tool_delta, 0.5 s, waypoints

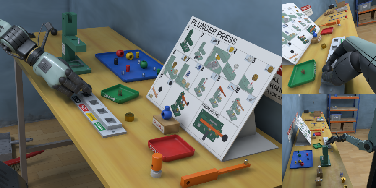R -145 576 1335, 73 62 28, 35 0 -94, 8, tips 19 37 149, 21 75 150, 8 53 81, -13 49 72. Camera 623, 2 40 91, 100 -6 0

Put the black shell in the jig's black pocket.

R503500500502458497492t501509498i501490498m500501497r500502496
